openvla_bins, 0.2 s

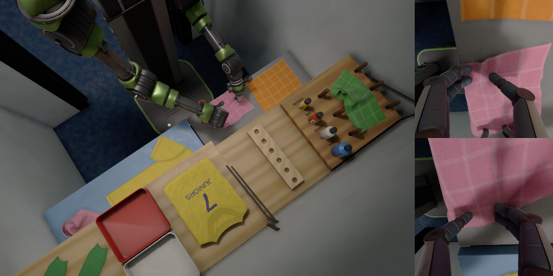R 6 -102 1424, 1 19 98, 61 78 -15, 38, tips 0 -29 145, 12 26 147, -12 27 146. L 141 -222 1446, 1 19 98, 44 88 -17, 29, tips 0 17 146, 12 -29 147, -12 -28 147. Base. Camera 1376, 0 -19 -98

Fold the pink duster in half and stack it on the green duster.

128 128 128 127 127 128 3 128 137 124 128 120 126 128 121 126 128 128 128 128 128 128 27 128 126 127 128 128 128 128 128 128 128 128 128
